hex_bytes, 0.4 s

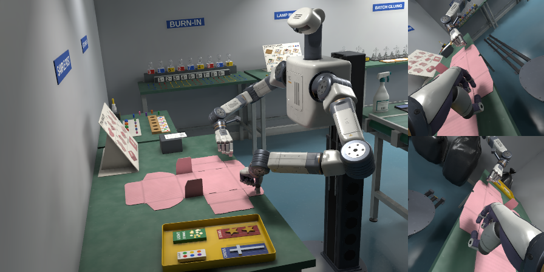R 72 719 1842, 4 98 -17, 20 -17 -96, 10, tips 18 29 106, 18 65 107, 6 44 75, -10 40 66, -22 39 60. L 151 717 1463, -4 98 18, 21 18 -96, 10, tips 18 -29 107, 18 -64 107, 6 -43 75, -10 -40 66, -21 -39 60. Base. Camera 1544, -2 31 95, 100 7 0

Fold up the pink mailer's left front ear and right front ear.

81D7EB93A800800800E5780080080080080080080080080080080080080080080082081893A800800800E5C800800800800800800800800800800800800800800800800800800
